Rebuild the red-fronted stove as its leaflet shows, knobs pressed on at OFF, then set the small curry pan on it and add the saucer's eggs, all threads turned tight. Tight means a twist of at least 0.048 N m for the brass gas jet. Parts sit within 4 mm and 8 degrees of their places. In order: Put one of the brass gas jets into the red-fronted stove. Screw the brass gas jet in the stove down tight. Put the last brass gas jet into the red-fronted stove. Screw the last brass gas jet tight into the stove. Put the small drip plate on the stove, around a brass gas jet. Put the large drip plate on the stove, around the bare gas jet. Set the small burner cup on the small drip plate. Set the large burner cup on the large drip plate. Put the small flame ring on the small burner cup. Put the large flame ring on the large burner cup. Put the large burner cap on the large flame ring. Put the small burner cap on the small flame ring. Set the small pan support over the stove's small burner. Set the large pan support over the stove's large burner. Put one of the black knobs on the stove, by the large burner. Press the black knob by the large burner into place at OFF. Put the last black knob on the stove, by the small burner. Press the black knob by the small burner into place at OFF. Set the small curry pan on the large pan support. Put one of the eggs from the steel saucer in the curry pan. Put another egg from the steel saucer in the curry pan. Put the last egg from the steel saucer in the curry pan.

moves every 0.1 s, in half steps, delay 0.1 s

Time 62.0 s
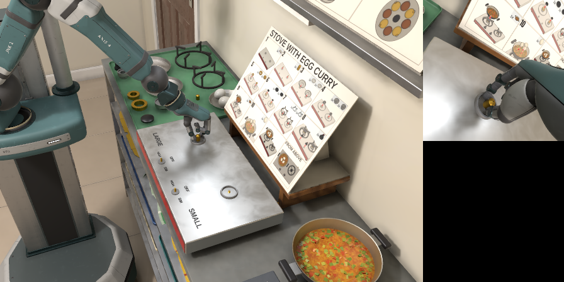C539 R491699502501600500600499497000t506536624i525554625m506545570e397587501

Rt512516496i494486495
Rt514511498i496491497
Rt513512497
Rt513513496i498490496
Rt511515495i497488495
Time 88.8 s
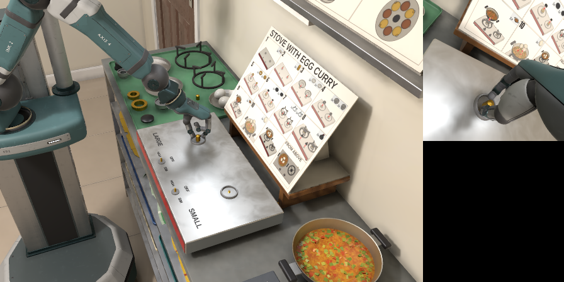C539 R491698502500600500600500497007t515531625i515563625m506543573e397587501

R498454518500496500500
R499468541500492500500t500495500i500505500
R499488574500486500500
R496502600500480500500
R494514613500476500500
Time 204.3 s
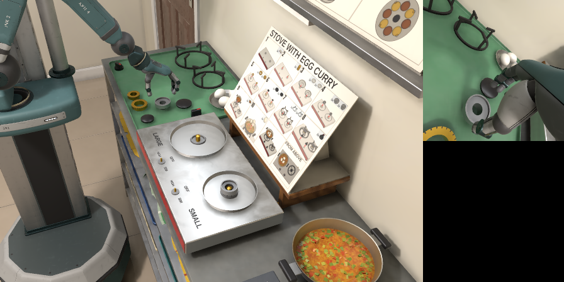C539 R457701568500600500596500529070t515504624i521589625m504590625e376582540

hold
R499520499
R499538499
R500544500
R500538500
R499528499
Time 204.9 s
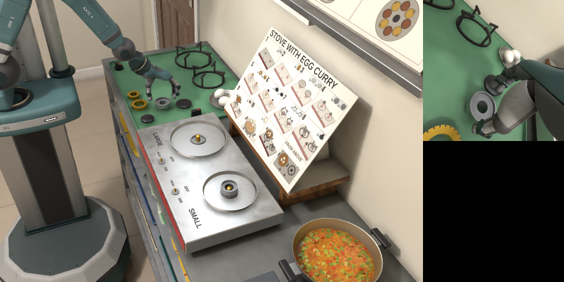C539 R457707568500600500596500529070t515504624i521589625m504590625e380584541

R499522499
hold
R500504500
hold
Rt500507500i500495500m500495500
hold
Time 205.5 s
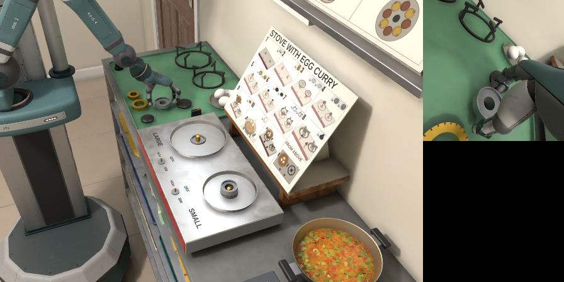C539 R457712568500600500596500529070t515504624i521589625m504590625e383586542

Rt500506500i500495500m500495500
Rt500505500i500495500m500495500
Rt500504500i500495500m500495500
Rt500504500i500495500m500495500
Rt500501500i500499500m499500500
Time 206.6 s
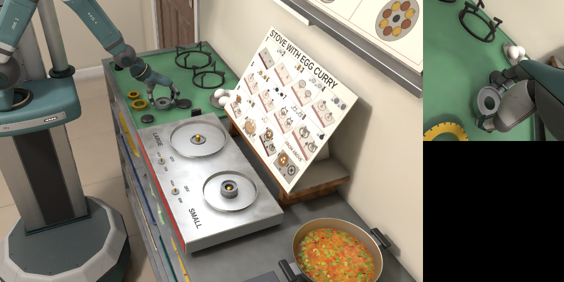C539 R457712568500600500596500529052t515514624i522580625m504581625e383586542

hold
R500494500
R500488500
R500476500
R500466497
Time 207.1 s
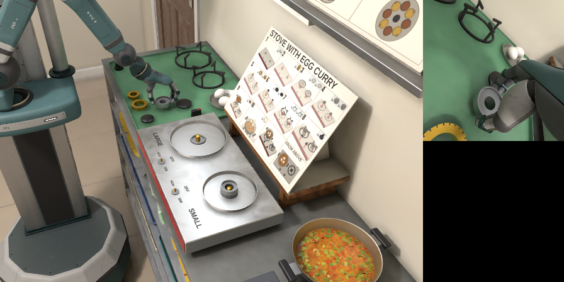C539 R457711568500600500596500529052t515514624i521580625m504581625e383586542

R508454485501504499500
R515446468500508500500
R529440445500514500500
R540442424500520500500
R545450412500522500500
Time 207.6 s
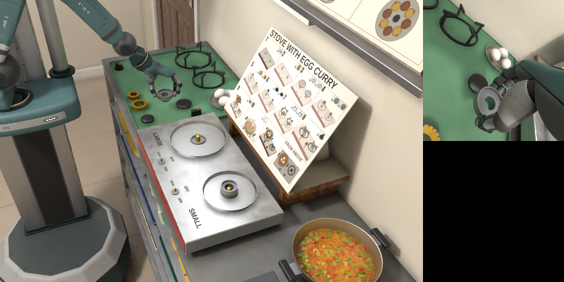C539 R461698560500600500598500521052t515514624i521580625m504581625e375581538

R548456406500522500500
R549462402500522500500
R549466399500522500500
R549472399499520499500
R551476398499520499500
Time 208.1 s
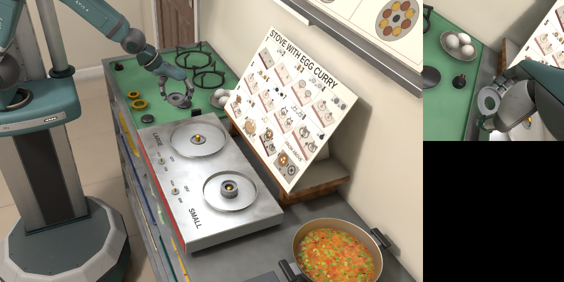C539 R473688537500600501600500502052t515514624i521580625m504581625e374581531

R550484397499520501500
R551490395500520500500
R550500397499518499500
R547506402499516499500
R537514418499514499500
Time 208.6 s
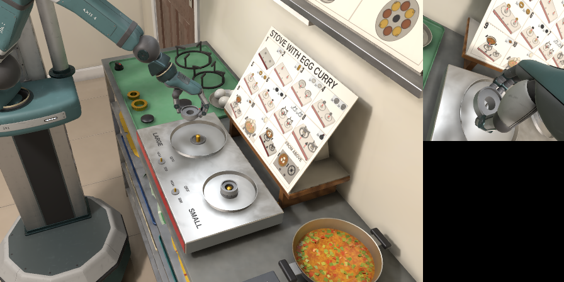C539 R486685512500600500599500485052t515514624i521580625m504581625e382584524

R528518438499510499500
R515514465
hold
R499500496
hold
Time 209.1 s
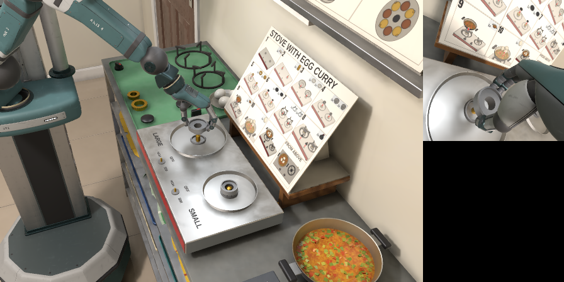C539 R491688502500600500598500479052t515514624i521580625m504581625e388589520

hold
hold
R500514503
R500530503
R499538501501500501500
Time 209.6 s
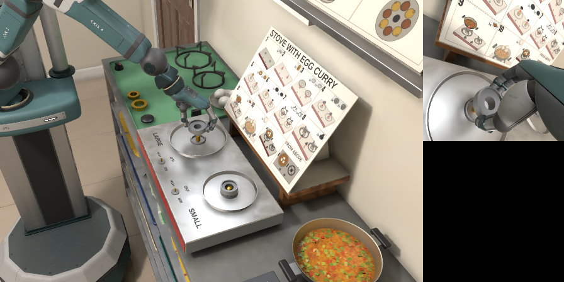C539 R491690502501600500598499479052t515514624i521580625m504581625e389589519

R500534500
R499526501
R500516500
R499508499
hold
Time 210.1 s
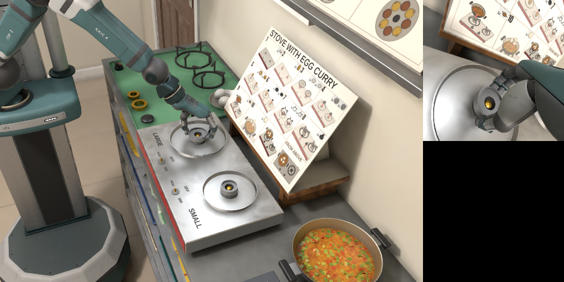C539 R491697502500600500598500479052t515514624i521580625m504581625e392592519

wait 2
Rt500507500i500495500m500497500
Rt501500500i500499500m500499500
Rt500498500i500502500m500502500
Rt500496500i500504500m500504500
Rt500492500i500508500m500508500
Rt500493500m500506500
Rt500496500i500503500m500503500
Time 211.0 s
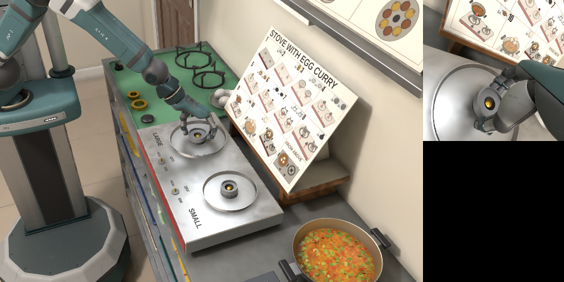C539 R491697502500600500598500479061t515509624i521585625m504586625e392592519

hold
hold
R500500500
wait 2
R499478501
R497460503
R487454512500498500500
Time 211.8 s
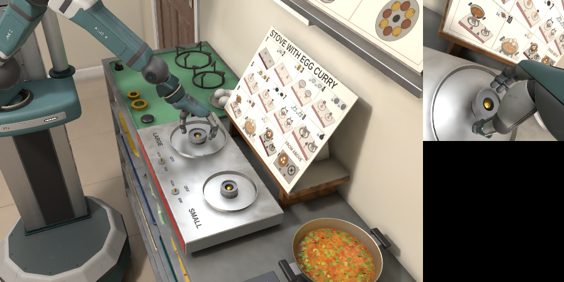C539 R491694502500600500598500479069t515505624i521588625m504589625e392591519

R473464527500496500500t500505500i500496500m500495500
R453480553500492500500i500497500m500499500
R435492574500488500500i500496500m500496500
R425502584500484503500t500505500i500497500m500498500
R422508586500484506500t500501500i500499500m501500500
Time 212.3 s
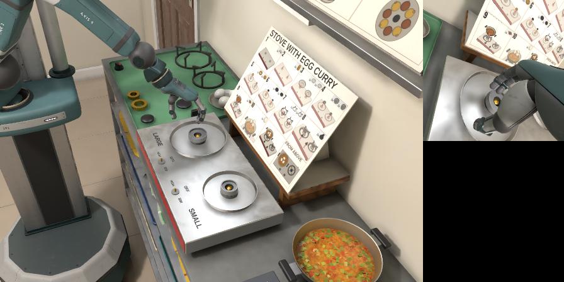C539 R482688512501600500599500484061t515509624i521585625m504586625e382584523

R421514589501482507500m500499500
R420516590501482507500
R423518591501480507500
R423518591501480507500
R421520592501478510500
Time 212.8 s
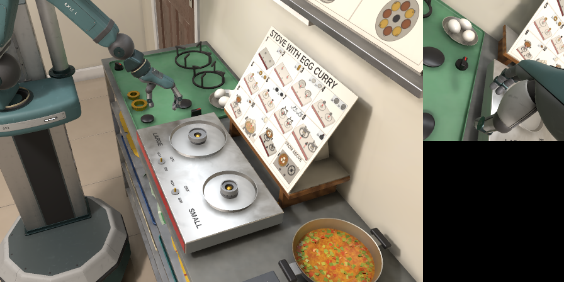C539 R462691533496600500600504500058t515510624i521584625m504584625e370579529

R423520593500476508500
R423520593500476508500
R423520593501474507500
R421520595501472507500
R418522595500470506500
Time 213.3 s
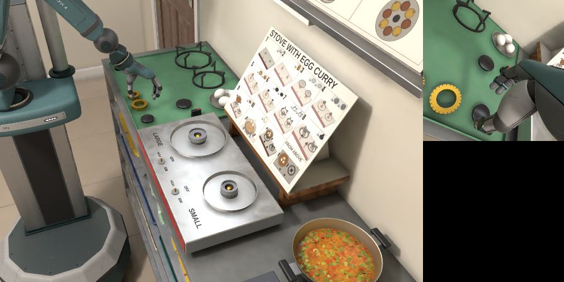C539 R440697557490599497597510523058t515510624i521584625m504584625e362576534

R418520595500470506500
R421518592501470504500
R432514580500472503500
R447510564501478501500
R469506541501488501500
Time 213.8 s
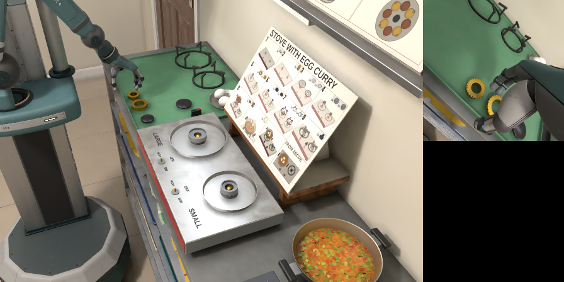C539 R422701576488599493587514547058t515510624i521584625m504584625e357576538

hold
hold
hold
hold
hold
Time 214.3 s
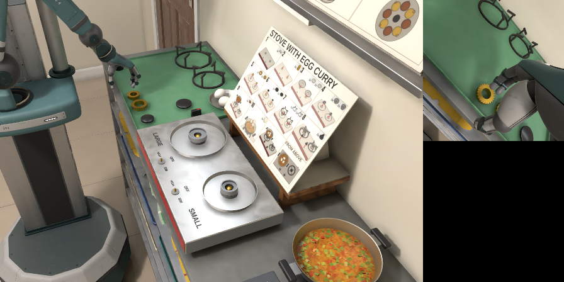C539 R420702580488599493586514550058t515510624i521584625m504584625e357576539

R499500501
hold
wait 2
R500514500
R501530499
R501536499
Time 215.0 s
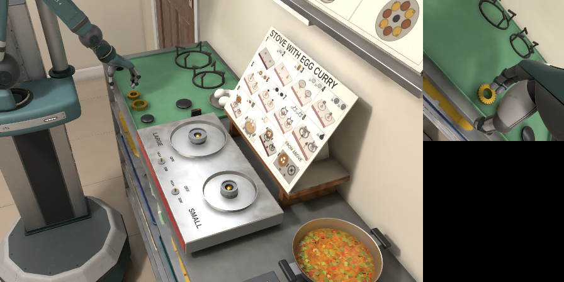C539 R420704580488599493586514550058t515510624i521584625m504584625e358576539

R500532500
R499524499
R500516500
R507508502
R512506505
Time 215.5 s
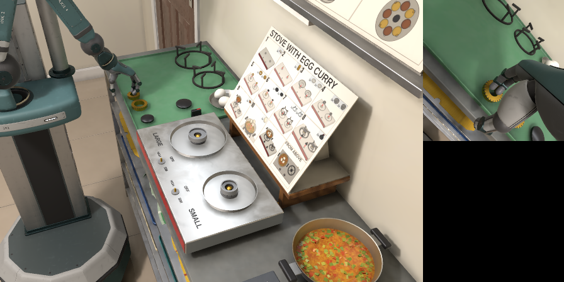C539 R420710580488599494586513550058t515510624i521583625m504584625e364578543

R517504507
R515500505i500505500
R510484502
R507468502500500500500i500505500
R518468508505500493500i500501500
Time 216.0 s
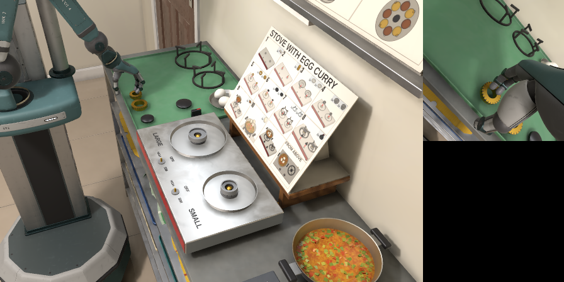C539 R423708582488599493586514550059t515510624i521584625m504584625e365579544

R530480516508500485500i500499500
R536490519509500484500
R530494516508500485500
R518496508505500490500
hold
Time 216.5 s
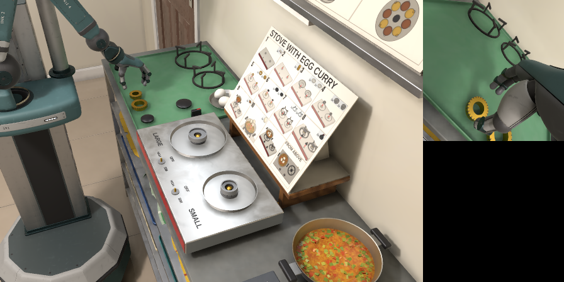C539 R430704585499600499586501550058t515510624i521584625m504584625e365578543

R501498501501502499500
hold
R500500500
R500504500
R496518498
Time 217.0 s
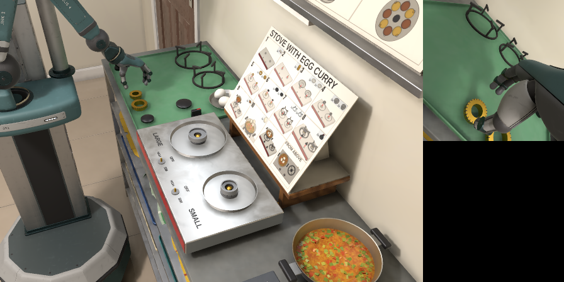C539 R431704586500600500587500550058t515510624i521584625m504584625e365578543

R493536498500498500500t500501500i500499500
R496542498t500506500i500496500m500498500
R499540499t500501500i500499500m500499500
R499530499500500500500
R499522499i500501500
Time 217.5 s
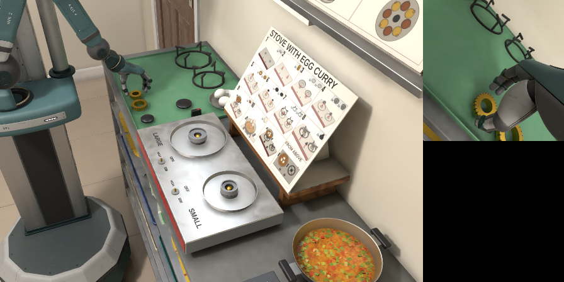C539 R430713585500600500587500550054t515513624i521582625m504583625e371581547

hold
hold
hold
R500500500t500505500i500495500m500495500
hold
Rt500505500i500495500m500495500
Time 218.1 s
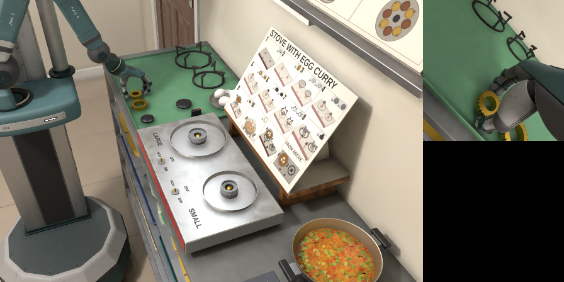C539 R430714585500600500587500550051t515514624i521580625m504580625e374583548

Rt500504500i500495500m500495500
Rt500504500m500495500
Rt500504500i500496500m500495500
Rt501500500i500500501m500499500
Rt500505499i500497499m500499499
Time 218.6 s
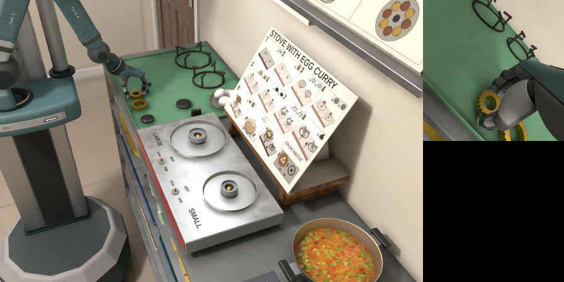C539 R430714585500600500587500550042t515517625i521575625m504574626e374583548

Rt501511498i500494499m500497499
Rt501514498i500492499m500496499
Ri500493499
Rt500513498i499491499m501494499
Ri499491498
hold
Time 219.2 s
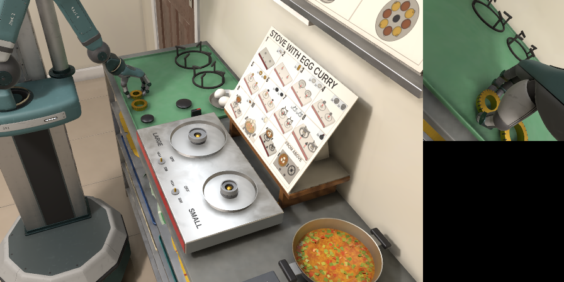C539 R430714585500600500587500550040t515519624i521574626m504574625e374583548

hold
R500494500
R500488500
R500476500
R500468497
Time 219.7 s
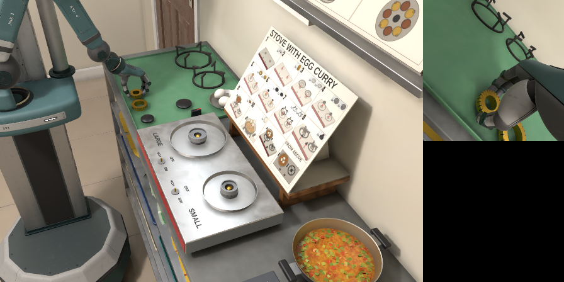C539 R430713585500600500587500550040t515519624i521574625m504574625e373582548

R509460484500506500500
R519458464500512500500
R536456438500520500500
R548456419500524500500
R556460407500528500500
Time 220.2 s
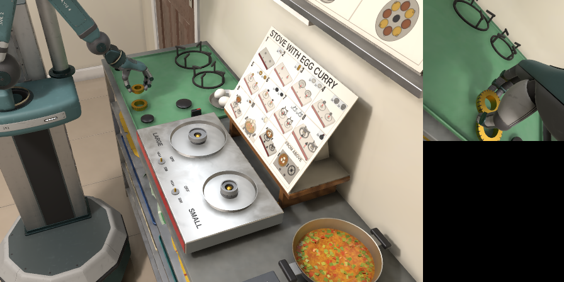C539 R435703577500600501591500541040t515519624i521574625m504574626e365578541

R559464401500530500500
R561468397499530499500
R562470396499528499500
R561472394497528500500
R561474394499526501500
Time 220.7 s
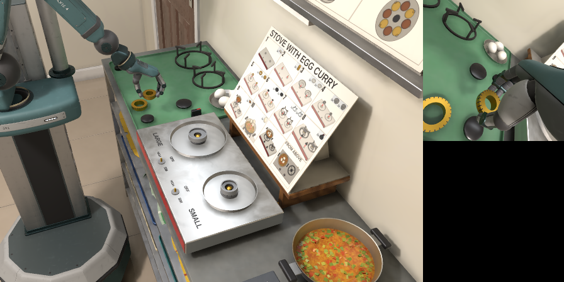C539 R450694553500600501599500517040t515519624i521574625m504574626e363577534

R561474394499526499500
R563476393499524499500
R561478391499524499500
R560480393499522499500
R560482393499522499500
